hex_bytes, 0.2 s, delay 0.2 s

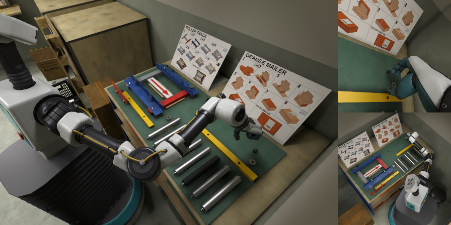R 267 619 430, 0 100 -1, 97 0 25, 35, tips 15 22 124, 23 71 125, 6 72 126, -10 40 66, -22 39 60. Base. Camera 757, -5 73 68, 100 6 0

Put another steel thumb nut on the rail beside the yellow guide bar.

6C98928107F280AA0CA33800800800800800800800800800800800800800800800800800800
